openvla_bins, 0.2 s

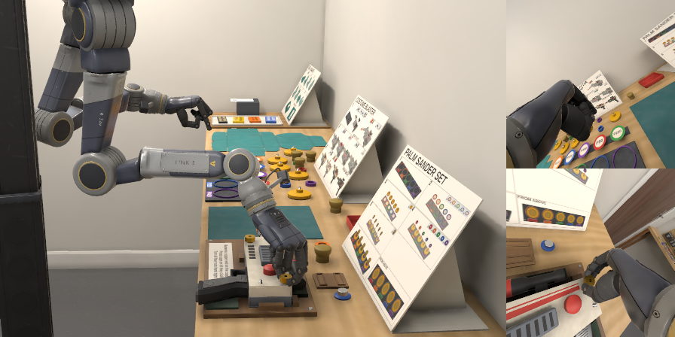R 67 214 1281, -3 96 28, 75 20 -63, 15, tips 17 31 124, 23 60 125, 6 63 125, -10 40 62, -21 39 56. L -133 -122 1880, 64 73 25, -77 62 14, 0, tips 21 -44 80, 17 -48 124, 6 -44 74, -10 -40 66, -22 -39 59. Base. Camera 614, 1 -96 -27

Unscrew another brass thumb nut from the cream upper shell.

129 128 128 129 71 112 1 128 128 128 128 128 128 128 127 128 128 128 127 128 128 128 128 128 128 128 128 128 0 128 128 128 128 128 128 128 128 128 128 128 128 128 128 128 128 128 128
